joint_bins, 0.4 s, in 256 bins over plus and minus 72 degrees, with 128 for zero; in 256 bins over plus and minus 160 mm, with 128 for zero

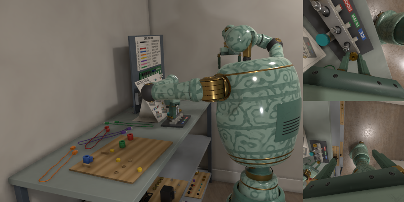R joints 139 50 -95 107 -108 135 -135, 408 -237 332, 0 0 -100, -57 -82 0, 110. L joints 93 33 -86 96 120 -110 3, 513 140 66, 0 -1 -100, -100 9 0, 24. Torso joints 285. Base. Camera -746 1047 537, 83 -50 -23, -53 -85 -6

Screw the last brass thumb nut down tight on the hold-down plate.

128 128 128 128 128 128 128 255 133 128 121 128 129 135 165 91 128 128 128 128
